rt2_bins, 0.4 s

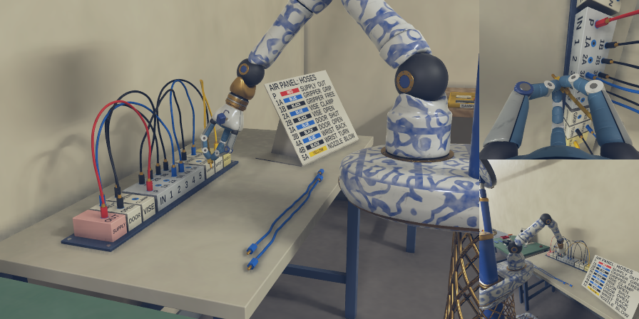R 590 -99 126, 40 19 -89, 82 -52 26, 2, tips 0 -5 141, 11 2 144, -12 3 144. Base. Camera 110 1279 530, 27 -92 -27, -96 -27 -3

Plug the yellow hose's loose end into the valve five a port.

0 146 93 128 83 94 155 243 128 128 128 128 128 128 128 128 128 128 128 128
